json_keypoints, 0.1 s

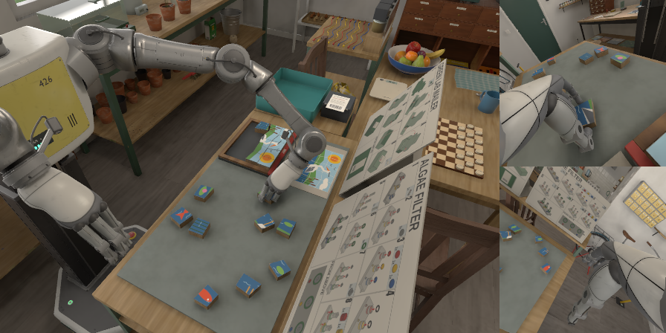R 486 -177 343, 0 0 -100, 100 0 0, 104, tips 9 -10 133, 25 112 135, 7 113 135, -11 113 131. L 623 304 28, -27 5 -96, 19 98 0, 36, tips 13 -15 126, 17 -86 127, 7 -47 80, -11 -43 71. Base. Camera 874 -339 835, -32 63 -70, 89 46 1
{"right": {"points": [486.3, -177.0, 462.6, 424.2, -177.2, 342.7, 547.9, -177.2, 342.5], "thumb": [8.8, -10.0, 133.1], "index": [24.9, 112.2, 134.9], "middle": [6.5, 112.7, 135.3], "ring": [-11.4, 113.1, 131.3]}, "left": {"points": [656.2, 297.5, 143.6, 628.6, 330.9, 28.3, 618.3, 276.3, 28.4], "thumb": [13.5, -15.1, 126.2], "index": [16.6, -86.3, 127.1], "middle": [6.9, -47.4, 80.1], "ring": [-10.7, -43.0, 71.2]}, "base": [0.0, 0.0, 0.000]}

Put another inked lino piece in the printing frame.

{"right": {"points": [486.5, -177.3, 462.5, 424.4, -177.4, 342.6, 548.1, -177.4, 342.3]}, "left": {"points": [656.3, 297.8, 140.9, 628.7, 331.3, 25.6, 618.4, 276.7, 25.6], "thumb": [14.0, -14.9, 126.2], "index": [16.7, -86.2, 127.1], "middle": [6.9, -47.4, 80.2]}, "base": [0.1, -0.1, 0.000]}
